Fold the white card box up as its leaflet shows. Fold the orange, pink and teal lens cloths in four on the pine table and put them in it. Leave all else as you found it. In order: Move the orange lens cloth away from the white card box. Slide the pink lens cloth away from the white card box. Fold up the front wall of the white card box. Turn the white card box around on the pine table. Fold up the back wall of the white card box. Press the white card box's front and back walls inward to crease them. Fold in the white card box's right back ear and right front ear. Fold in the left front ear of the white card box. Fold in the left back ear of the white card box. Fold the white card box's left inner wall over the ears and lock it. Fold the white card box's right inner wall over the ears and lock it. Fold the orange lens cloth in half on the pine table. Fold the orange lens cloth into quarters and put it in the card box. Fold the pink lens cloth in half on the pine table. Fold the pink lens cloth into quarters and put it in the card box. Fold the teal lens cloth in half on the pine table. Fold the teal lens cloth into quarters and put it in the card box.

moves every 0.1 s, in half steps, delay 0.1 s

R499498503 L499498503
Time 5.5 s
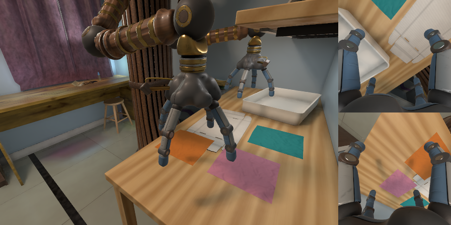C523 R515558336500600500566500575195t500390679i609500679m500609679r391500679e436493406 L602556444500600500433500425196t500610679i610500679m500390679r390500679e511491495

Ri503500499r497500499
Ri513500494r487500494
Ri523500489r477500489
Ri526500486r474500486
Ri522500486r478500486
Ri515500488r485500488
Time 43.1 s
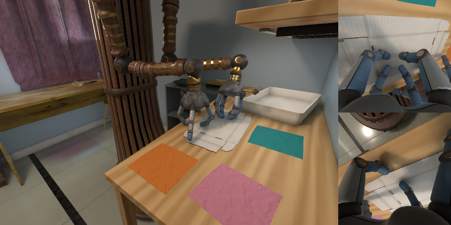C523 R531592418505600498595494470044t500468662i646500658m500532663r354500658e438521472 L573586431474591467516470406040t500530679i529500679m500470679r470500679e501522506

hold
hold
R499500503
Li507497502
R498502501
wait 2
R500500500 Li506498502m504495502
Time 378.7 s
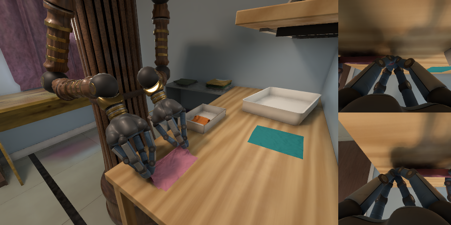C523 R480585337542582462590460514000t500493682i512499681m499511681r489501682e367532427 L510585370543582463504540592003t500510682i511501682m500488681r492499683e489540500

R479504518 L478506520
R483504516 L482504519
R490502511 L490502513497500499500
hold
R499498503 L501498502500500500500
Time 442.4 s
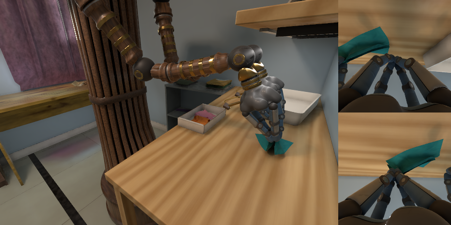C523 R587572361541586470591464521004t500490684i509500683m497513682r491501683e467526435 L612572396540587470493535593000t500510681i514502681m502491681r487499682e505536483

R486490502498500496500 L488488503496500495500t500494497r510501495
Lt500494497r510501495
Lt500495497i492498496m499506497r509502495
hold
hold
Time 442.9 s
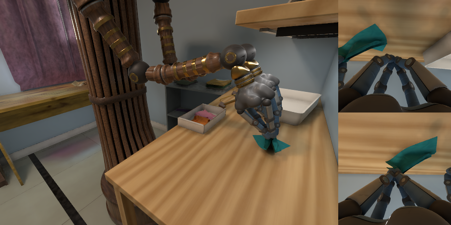C523 R585570362543585469590462521004t500490684i509500683m497513682r491501683e465527435 L610570396543585468494538592000t500509681i514502682m502491680r488499682e504536486

Li492497495m499506496
Lt500495497r509502495
hold
R497498499 Li491497495m500507496r510502494
Lt500495497
Li491497496
hold
Lm499506496r509502495
Lt500495497r509501495
Li492498495
hold
Li492498496m499506497
Lt500496497
hold
Lr508502495
Li493498496
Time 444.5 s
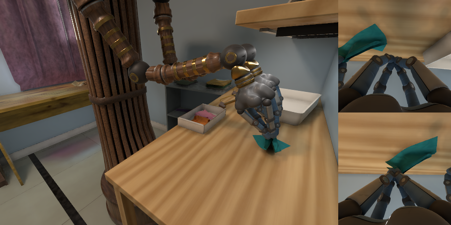C523 R585570362543585469590463521004t500490684i509500683m497513682r491501683e465527435 L610570396542585468494538592000t500509679i514501680m502491679r488499681e504536486

hold
hold
Lr508502496
hold
Lm499505497
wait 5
Lt500496498
Li494498497m498505497
Lr507501496
hold
hold
Lr507502496
Lt500497497
Lm499504497
hold
Li494497497
hold
Li495497497
hold
hold
hold
Lt500504500i502498500m499497500r499502499
Lt500501500i499498500m499499500r501502499
hold
Lt500501500
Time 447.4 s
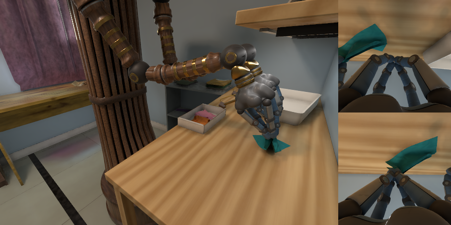C523 R585570362543585469590463521004t500490684i509500683m497513682r491501683e465527435 L610570396542585468494538592004t500512679i514500680m501489679r487501680e504536486

Lt500499500i498499499m501501500r503501499
Li497499499
Lt500499500m501497500r498501499
Li497499499r498501499
Lt500499499
Lm501497500r498501500
Li497499500r497501500
Lm501498500
Li497499499m500498500
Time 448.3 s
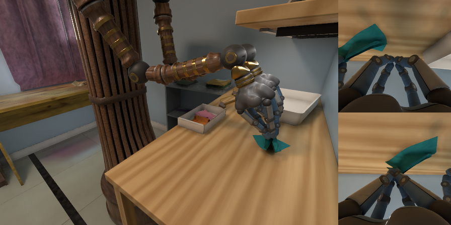C523 R585570362543585469590463521004t500490684i509500683m497513682r491501683e465527435 L610570396542585468494538592008t500511678i513499680m501484679r484501679e504536486

Lt500504500i499500498m500500499r500500499
Lt500500497i493500494m501507495r508499495
Lt500494495i486500490m500514492r514499492
Lt500490494i483500489m500517491r517499491
Lt500495497i490499494m501510495r509500496
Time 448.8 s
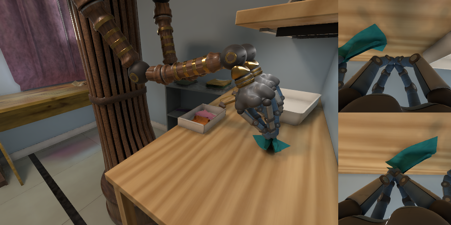C523 R585570362543585469590463521004t500490684i509500683m497513682r491501683e465527435 L610570396542585468494538592004t500511676i509499677m500488676r489500676e504536486

Lt500502501i500499500m501499500r498500501
Li500499500
Li499500500
hold
Li498500499r501500500
hold
hold
Li498499499m501502500
Lt500499500
Lr501500500
hold
Lm501502499
Lr502500499
Lt500499499
hold
Lt500498500
Li497499499
hold
Li497499498
hold
Li497499498
hold
hold
Lt500498499
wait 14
R494504496502500504500 Lt500498500
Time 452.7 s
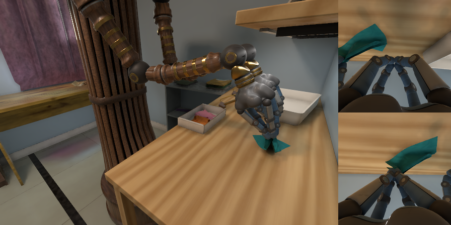C523 R585570362543585469590463521004t500490684i509500683m497513682r491501683e465527435 L610570396542585468494538592007t500512678i510499678m501485678r488500677e504536486

R491510493502502506500
R490516491505502507500
R488518492506502508500 Lt500498499
R489518490507502510500
R490520491509502511500
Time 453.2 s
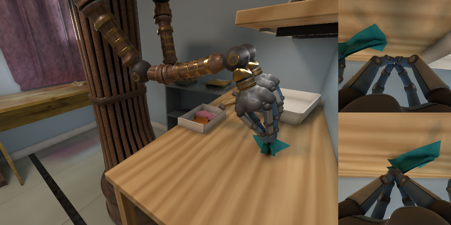C523 R583574360537589472593468518004t500490684i509500683m497513682r491501683e469525433 L610570396542585468494538592007t500511678i511498678m501485678r488499677e504536486

R490520491509504511500
R489520494509504511500
R489518496510504513500
R491516495510504513500
R494514496509502511500
